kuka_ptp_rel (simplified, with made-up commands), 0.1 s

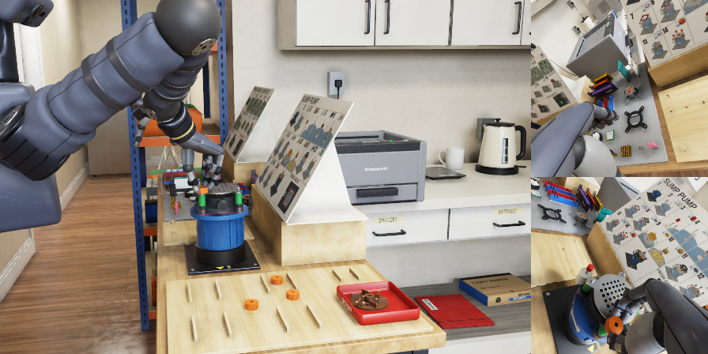R joints 136 40 -127 139 66 -54 89, 422 -106 193, 3 2 -100, 96 29 4, 18, tips 14 30 124, 24 64 125, 7 63 125, -10 43 56, -22 42 50. L joints 66 71 -41 126 70 -91 47, 471 304 240, 0 0 -100, -100 0 0, 96, tips 15 12 123, 21 -106 124, 4 -106 125, -13 -107 122, -28 -104 102. Torso joints 636. Base. Camera -62 -1149 446, 52 83 -20, 85 -53 -1

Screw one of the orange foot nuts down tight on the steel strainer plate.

R: PTP_REL {A1 -0.21, A2 -5.27, A3 1.72, A4 -1.90, A5 5.08, A6 -7.23, A7 11.37}
R: GRIP(3.7)
L: PTP_REL {A1 0.29, A2 -0.24, A3 0.03, A4 -0.10, A5 0.07, A6 -0.36, A7 0.00}
SET_torso({t1 -1.4})
